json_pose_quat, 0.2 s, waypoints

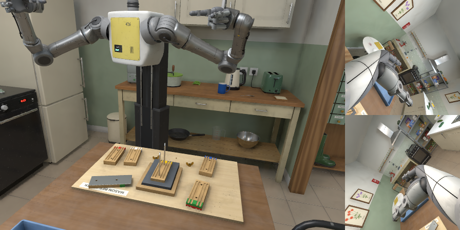R 556 -81 1474, 5 100 -3, 98 -6 -18, 104, tips 9 -10 133, 25 112 135, 7 113 135, -11 113 131. L 300 556 1443, 88 -47 -1, -46 -87 18, 73, tips 9 10 133, 17 -112 134, 6 -47 82, -10 -44 77. Camera 1005 912 1370, -78 -51 -35, -56 83 4
{"right": {"position": [0.556, -0.081, 1.474], "rotation": [0.524, -0.564, -0.445, -0.459], "gripper": 0.104, "thumb": [0.009, -0.010, 0.133], "index": [0.025, 0.112, 0.135], "middle": [0.007, 0.113, 0.135], "ring": [-0.011, 0.113, 0.131]}, "left": {"position": [0.300, 0.556, 1.443], "rotation": [0.230, 0.703, -0.109, 0.665], "gripper": 0.073, "thumb": [0.009, 0.010, 0.133], "index": [0.017, -0.112, 0.134], "middle": [0.006, -0.047, 0.082], "ring": [-0.010, -0.044, 0.077]}}

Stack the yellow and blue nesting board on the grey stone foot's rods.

{"right": {"rotation": [0.524, -0.563, -0.445, -0.459]}, "left": {"rotation": [0.230, 0.702, -0.109, 0.665], "index": [0.016, -0.112, 0.135], "middle": [0.007, -0.047, 0.081], "ring": [-0.010, -0.044, 0.072]}}
